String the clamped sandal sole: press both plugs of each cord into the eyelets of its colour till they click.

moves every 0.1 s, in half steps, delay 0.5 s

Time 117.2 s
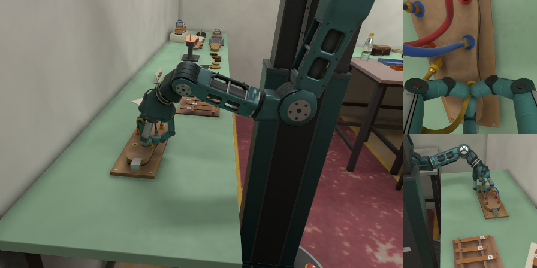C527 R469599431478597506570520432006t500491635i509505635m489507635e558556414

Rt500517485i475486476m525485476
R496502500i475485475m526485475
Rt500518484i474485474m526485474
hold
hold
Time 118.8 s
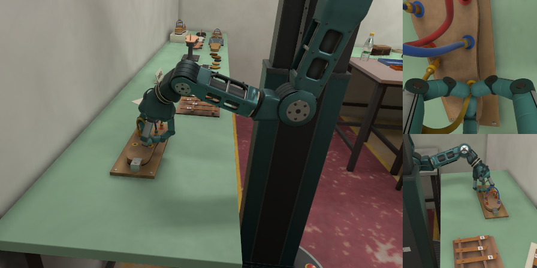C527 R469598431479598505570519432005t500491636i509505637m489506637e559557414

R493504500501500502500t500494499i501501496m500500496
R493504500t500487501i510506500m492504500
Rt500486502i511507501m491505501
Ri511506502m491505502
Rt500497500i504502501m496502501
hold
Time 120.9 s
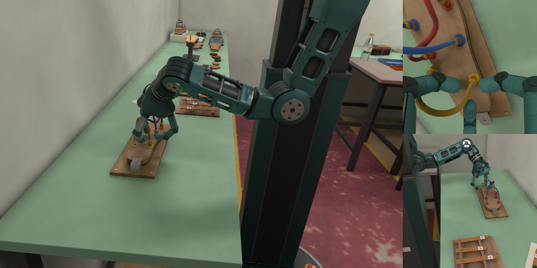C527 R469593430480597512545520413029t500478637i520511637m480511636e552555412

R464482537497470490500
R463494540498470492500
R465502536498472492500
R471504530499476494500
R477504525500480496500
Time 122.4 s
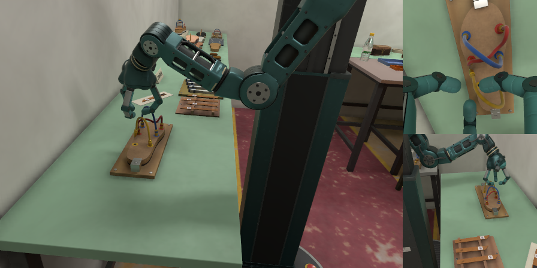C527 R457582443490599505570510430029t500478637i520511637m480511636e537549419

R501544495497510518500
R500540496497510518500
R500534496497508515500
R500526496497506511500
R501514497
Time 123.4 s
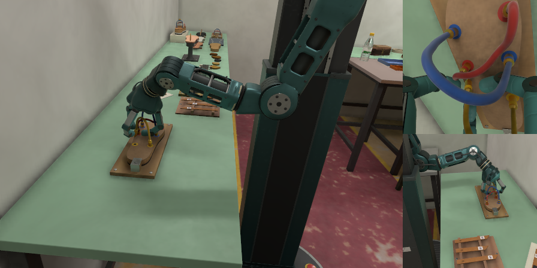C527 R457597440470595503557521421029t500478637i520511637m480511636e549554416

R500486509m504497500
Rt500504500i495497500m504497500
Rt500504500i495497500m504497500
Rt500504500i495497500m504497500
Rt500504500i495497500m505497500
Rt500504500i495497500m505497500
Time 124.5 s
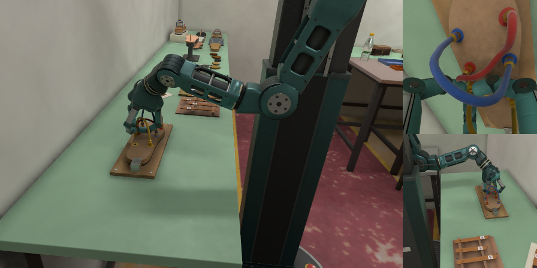C527 R457596442469595503557521421009t500487637i510506637m488507637e549554417

Rt500505497i493496495m507496495
hold
R501496497499496498500i492496495
R500492493500492496500
R500488488500486493500t500505496m508496494
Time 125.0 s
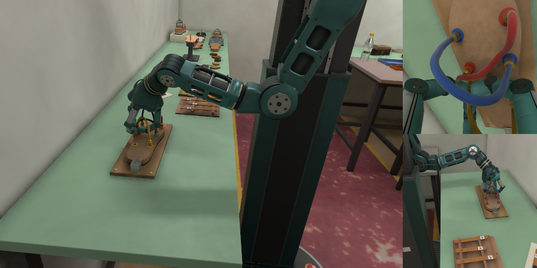C527 R457596442469595503557521421005t500489637i509505637m490506638e549554417

R500490484501482490500
R502492480502476487500
R504492475501472486500i492495494
R503494473500472484500t500506496m508495494
R502496476498474485500
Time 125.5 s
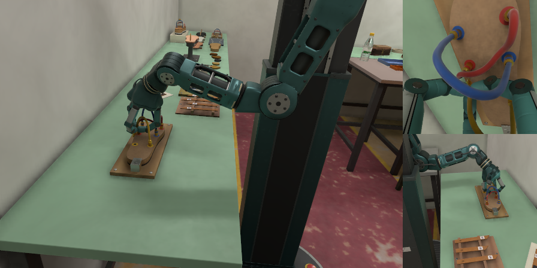C527 R457595441471596501561519423005t500489637i509505638m490506638e549554417

R502498483499478487500i491495494
R500498488500482488500
R500500493500486493500
R501500497500490496500
R502500499501494497500m509495493
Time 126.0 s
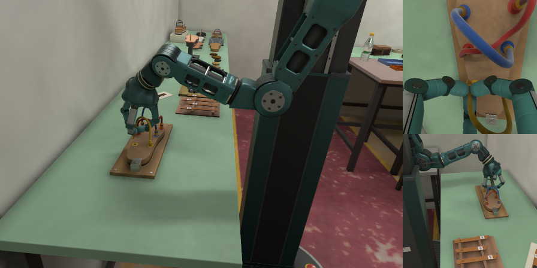C527 R458593435484599497578511439005t500489637i509505638m490506638e545553417

Rt500505496i492495494m508495494
Ri493496495m507496495
hold
R500500500
R503506498
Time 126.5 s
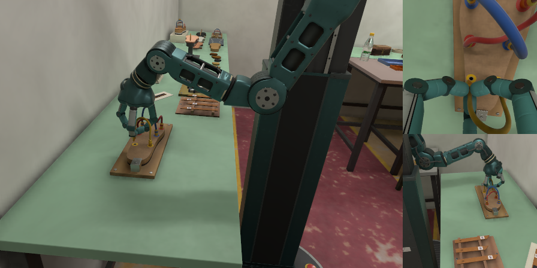C527 R458593433492600496587505451005t500489637i508505638m490506638e542551418

R506512499
R506512499
R502510499
R500508500
R501506502
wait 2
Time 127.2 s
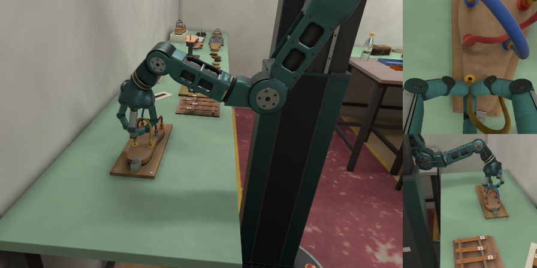C527 R459594432492600496587505451005t500489637i508505638m490506638e543552417

hold
Ri492495494m508495494
R500504500t500509493i487492489m513492489
R499504498t500514489i481489483m519489483
R498504497t500517486i478487478m523487478
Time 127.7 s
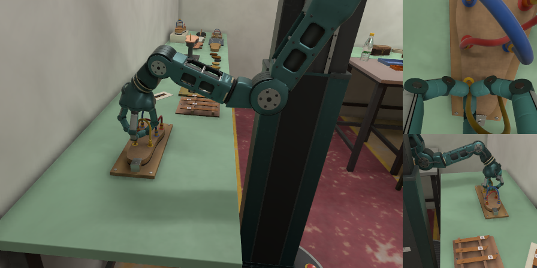C527 R459596433492600496587505451005t500489637i508505638m490506638e543552418

R498506497t500519484i476486474m525486474
Rt500521482i474485471m527485471
R499506498t500521481i473485470m527484470
R499508498
R499512498
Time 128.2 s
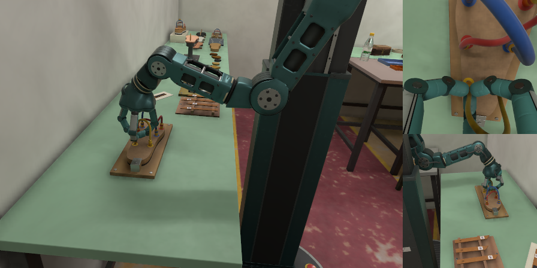C527 R459596432492600496587505451005t500489637i508505638m490506638e543552417

R500512500
R502512499
R502516499
R502520499499500498500
R502524499
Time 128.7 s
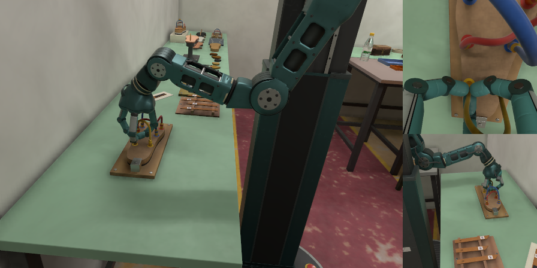C527 R459597432492600496587505451004t500489638i508505638m490506638e543552417

R502528499
hold
R496502500500500500500
hold
hold
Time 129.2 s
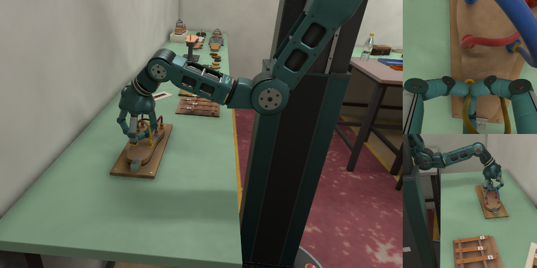C527 R458597432491599496587506451005t500489637i508505637m490506638e543552417

R497502499500500500500
hold
hold
Rt500519482i476486474m526485473
Rt500509490i487492486m515492485
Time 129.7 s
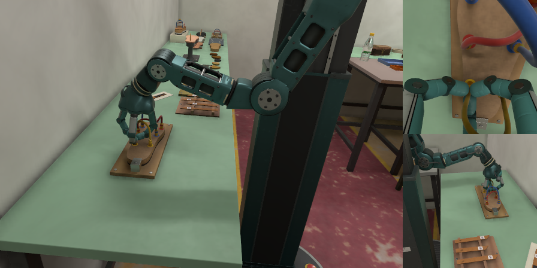C527 R458597432491599496587506451005t500489638i508505637m490506638e543552417

Rt500495497i504502496m498501495
Rt500488500i511506499m491505498
Rt500487502i513507501m489506500
Rt500491501
Rt500498499i504502501m496502501
Rt500501499
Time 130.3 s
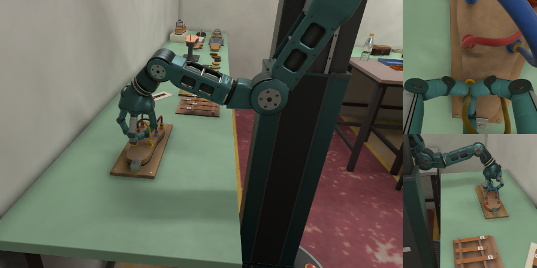C527 R458597432491600496587506451005t500489638i508505637m490506638e543552417

hold
R500498500m501500500
R498492501
R495480503
R496462505501498502500
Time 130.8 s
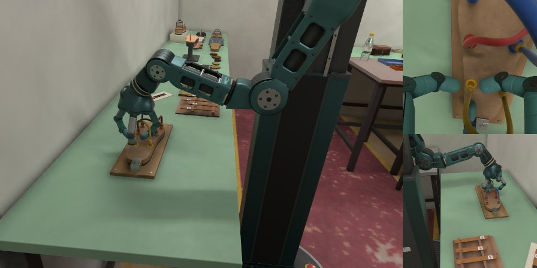C527 R458598432491600496587506451030t500477637i520512636m480512636e543552417

R502446503502494503500
R517436502505494509500
R538430499505496513500
R553432495504500516500
R553442495502504515500
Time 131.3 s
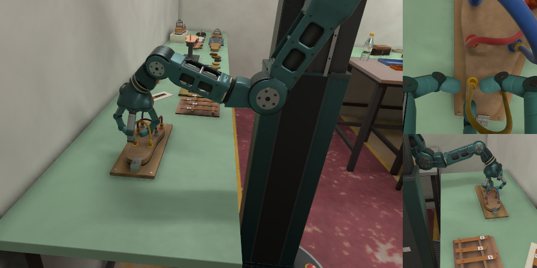C527 R457595432491599496587506451029t500478636i520511636m481511636e542552417

R544456496498504513500
R531470498498504508500
R518482499499502505500
R506492499
R502498499
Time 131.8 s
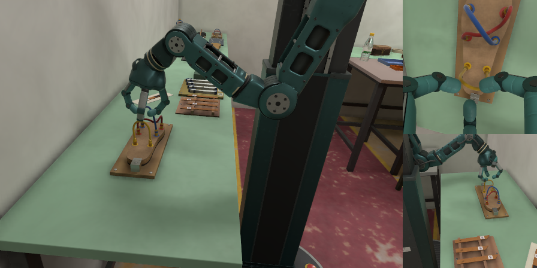C527 R466576432479598499586519453029t500478636i520511636m481511636e551555416

hold
R500500500
hold
hold
hold
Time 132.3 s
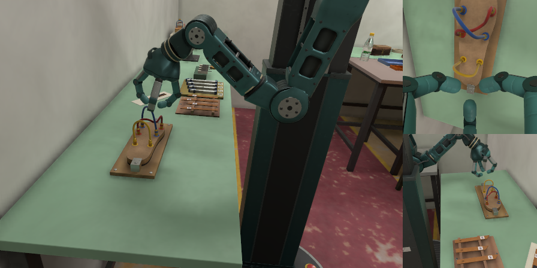C527 R471572432474596499585522452029t500478636i520511636m481511636e556556416

hold
hold
hold
hold
hold
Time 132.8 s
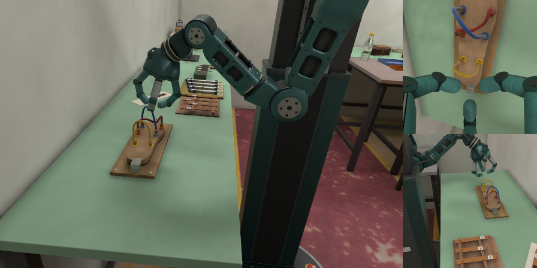C527 R471572432474597499585522452029t500478636i520511636m481511636e555556416

hold
hold
hold
hold
hold
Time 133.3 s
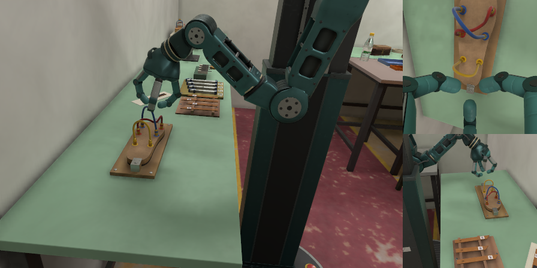C527 R471572432474597499585522452029t500478636i520511636m481511636e555556416

done
